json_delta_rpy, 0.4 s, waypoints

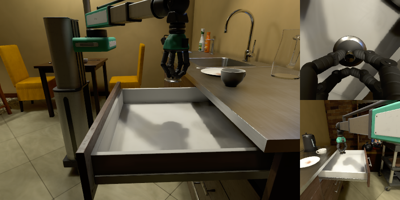R 500 -671 190, -1 0 -100, 85 52 0, 12, tips 18 -14 146, 18 14 146, -18 5 143, -18 -5 143. Camera 382 -1330 332, 3 94 -35, 100 -3 -1

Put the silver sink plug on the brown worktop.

{"arm": {"position": {"x": 105.7, "y": -97.7, "z": 0.1}, "rotation": {"roll": -0.1, "pitch": -0.1, "yaw": 22.3}, "grip": 0.00, "thumb": {"thumb_x": 0.0, "thumb_y": 15.8, "thumb_z": -7.6}, "index": {"index_x": 0.0, "index_y": -24.0, "index_z": -11.9}, "middle": {"middle_x": 0.0, "middle_y": -14.9, "middle_z": -8.0}, "ring": {"ring_x": 0.0, "ring_y": 14.9, "ring_z": -8.0}}}
